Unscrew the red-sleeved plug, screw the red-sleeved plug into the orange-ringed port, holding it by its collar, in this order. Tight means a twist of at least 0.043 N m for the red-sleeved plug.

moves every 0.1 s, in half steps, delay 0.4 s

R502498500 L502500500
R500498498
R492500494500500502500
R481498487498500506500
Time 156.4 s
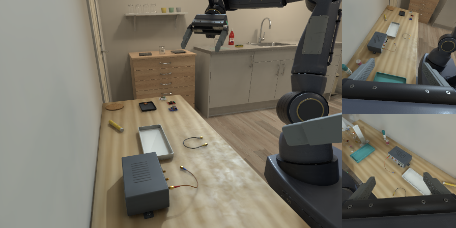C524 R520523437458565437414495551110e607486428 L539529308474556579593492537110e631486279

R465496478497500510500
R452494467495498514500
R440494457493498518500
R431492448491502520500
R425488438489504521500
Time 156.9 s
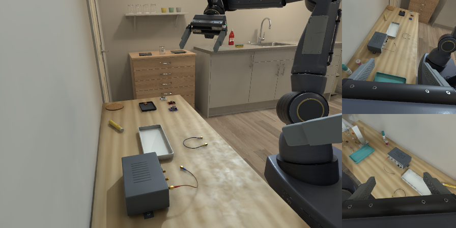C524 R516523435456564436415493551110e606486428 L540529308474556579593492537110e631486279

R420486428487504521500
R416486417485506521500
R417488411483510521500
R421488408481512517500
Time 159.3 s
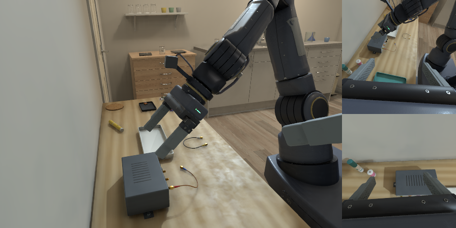C524 R488566358435575485473497596110e567487423 L539529308474556579593492537110e631486279

R542518506513502485500
R530512506509500490500
R518506503504500494500
R508500502
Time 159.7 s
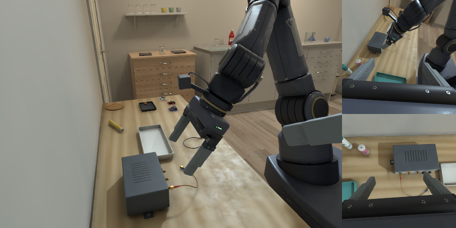C524 R502575360449586499476487596110e564488421 L539529308474556579593492537110e631486279

hold
hold
hold
hold
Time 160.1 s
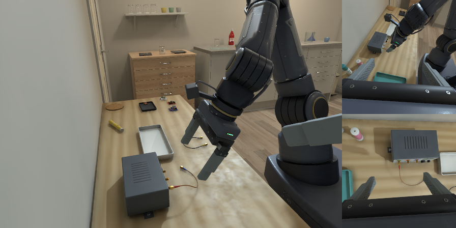C524 R507577361455589505475483595110e564488420 L539529308474556579593492537110e631486279

R502498502
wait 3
R494518496510500503460
R486538491520500505460
R478552493526500505460
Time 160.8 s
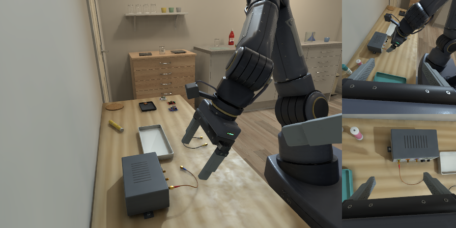C524 R507577361455589504475483595110e564488420 L539529308474556579593492537110e631486279

R476554499528500507460
R476552503528500507460
R476548507526500507460
R475542511522500507460
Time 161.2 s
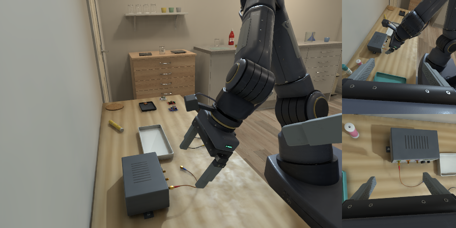C524 R504584359453587515476471593093e555490412 L539529308474556579593492537110e631486279

R479534513520500505471
R483526511512500503500
R487520509
R491514510
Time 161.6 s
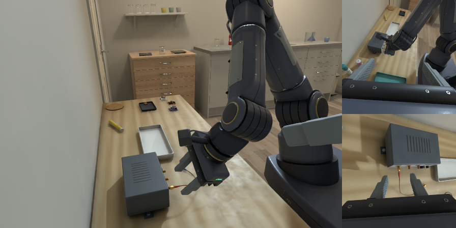C524 R499595360449580531478453586035e544496399 L539529308474556579593492537110e631486279

R494510508500500500479
hold
hold
hold
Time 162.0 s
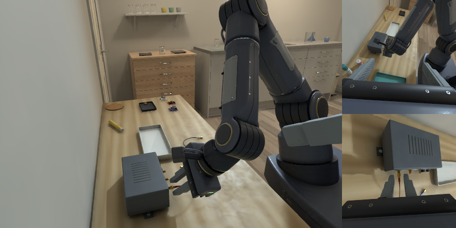C524 R496600362448578535479448583021e540499396 L539529308474556579593492537110e631486279

hold
hold
R500500504528500507500
R500498506553500513500
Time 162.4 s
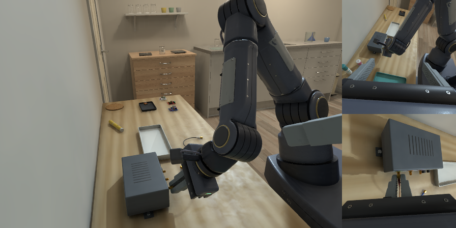C524 R495600362448578535479448583007e540500396 L540529308474556579593492537110e631486279

R500498506565500515500e476554389
R500498504561500515510
R500498504540500510500
hold
hold
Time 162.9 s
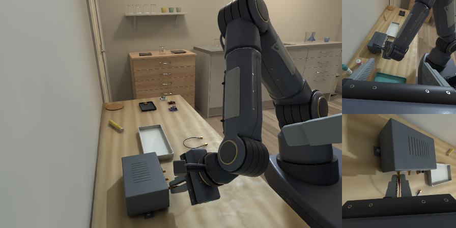C524 R495600363443563553483428567007e537506380 L539529307474556579593492537110e631486279

R502498500496500500500
R502500500478500495500
R502502500458500490500
R502502502443500487500
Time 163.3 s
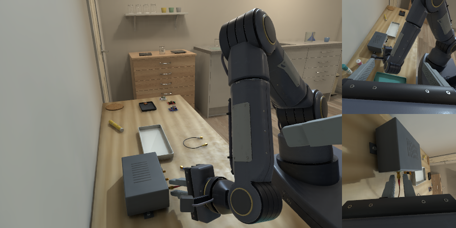C524 R495600363440545566488413548017e536511371 L539529308474556579593492537110e631486279

R502502500433500484500
R502500498427500482500
R502500498425498482500
R502500498421500482500
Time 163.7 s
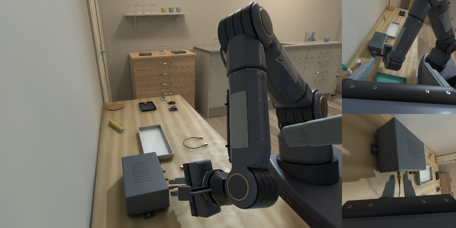C524 R495600363443560556484425564017e537504384 L539529307474556579593492537110e631486279

R504502496423500480500
R504500494423500480500
R504498494425498482500
R500498496435500487500
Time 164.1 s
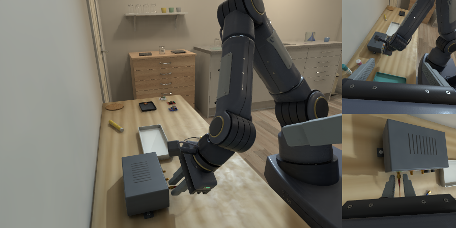C524 R495601362453587515477471593017e544496411 L539529308474556579593492537110e631486279

R498498500445500489500
R502500498452500489500
R502500498451500487500
R502498496447498487500
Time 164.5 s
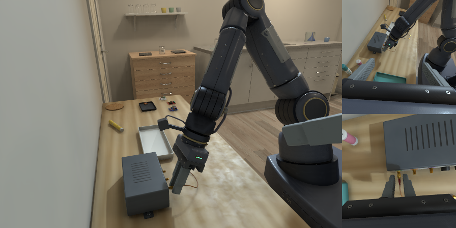C524 R496601361466588466476527593017e550498431 L539529308474556579593492537110e631486279

R500496500443500487500
R500496498447500487500e510690611
R502498498452500489483e520684581
R502498500470500494500
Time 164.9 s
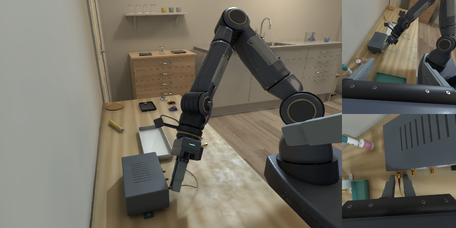C524 R496601360473572436481561577017e546520457 L539529307474556579593492537110e631486279

Re509544517
hold
hold
hold
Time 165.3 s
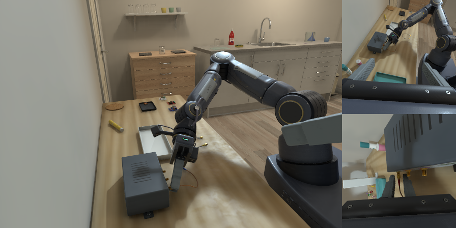C524 R496600361478547414487586550016e549553475 L539529308474556579593492537110e631486279

R502500498506500500500
R504502498524500505500
R504504500544500510500
R504506500555498511500e481322403
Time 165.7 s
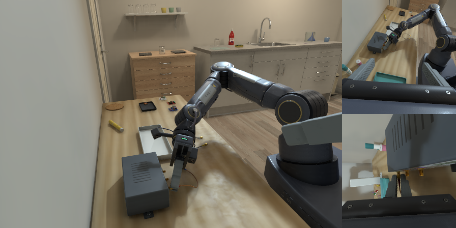C524 R496600360478545414487587548007e550554475 L539529308474556579593492537110e631486279

R504506500561498511500
R504506502559500513500
R504506502553500511500
R504504502552498511500e508430394
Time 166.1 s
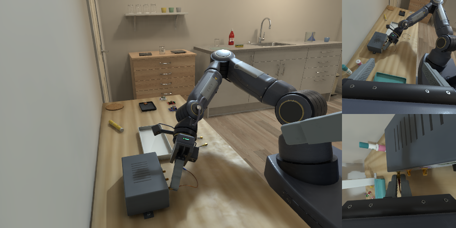C524 R496600361475561425483574565007e546527463 L539529308474556579593492537110e630486279

R504504504557498511500
R502504504561500513500
R502504504567500516500
R502502506573500518500
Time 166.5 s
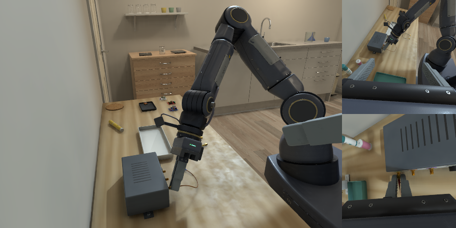C524 R495600361467584456478538590007e549501435 L540529308474556579593492537110e631486279

R502502506573500516500
R500500506575500516500
R502500506575498518500
R500498506573498518500
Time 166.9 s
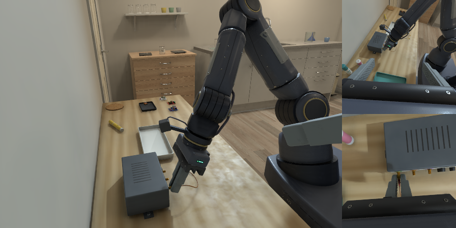C524 R495600362457590498476491597007e544498415 L539529308474556579593492537110e631486279

R502498506565500515500
R502498506559500513500
R502498504542500508510
R502498504520500503500
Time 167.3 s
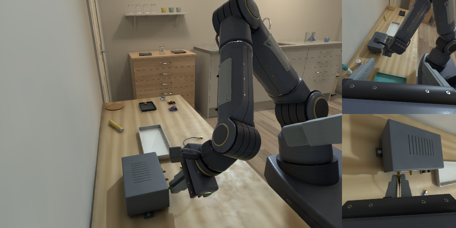C524 R495600362445571544481438576007e535505389 L539529307474556579593492537110e631486279

hold
R502500504500500500500
hold
hold
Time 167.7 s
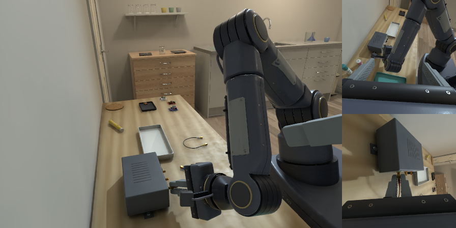C524 R495600363440545566488413548007e534513374 L539529307474556579593492537110e631486279

hold
hold
R500500500478500495500
R500500500456500490500
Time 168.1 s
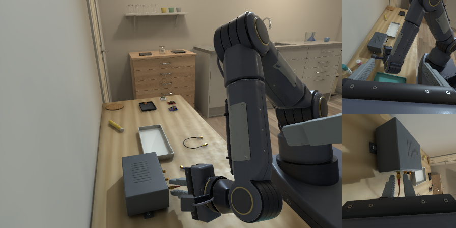C524 R495600363440545566488413548017e534513374 L539529308474556579593492537110e631486279

R502500502441500487500e508456605
R502502500433500484500
R502502498427500482500
R504502496423500482500
R504502496423500482500
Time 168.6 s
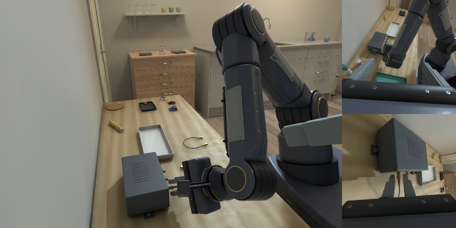C524 R495600363443565551483430569017e535506387 L540529307474556579593492537110e631486279

R502500496423500482500
R502500496423498480500
R504500496425498482500
R502498496435500485500
